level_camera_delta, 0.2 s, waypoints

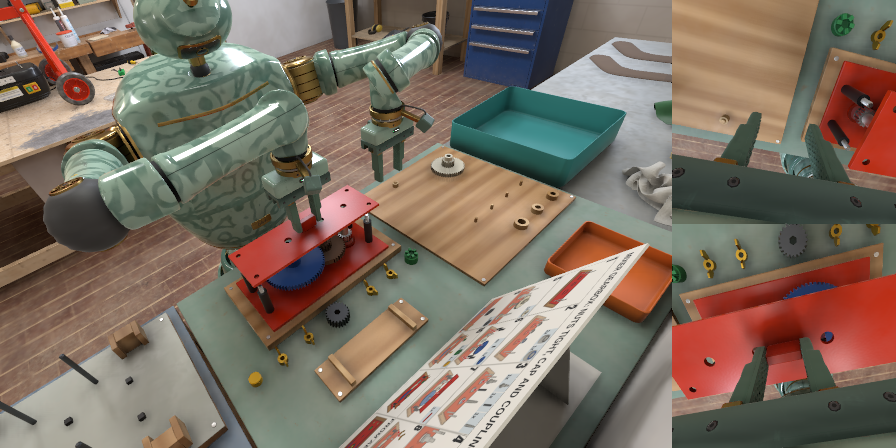R -110 432 505, 0 100 0, -77 0 -64, 36. L 65 444 665, 0 100 0, -77 0 -63, 50. Base. Camera 585, -8 66 74, 99 12 0

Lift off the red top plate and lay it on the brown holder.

R550490420500501499490 L500499500499500500500 B500499500
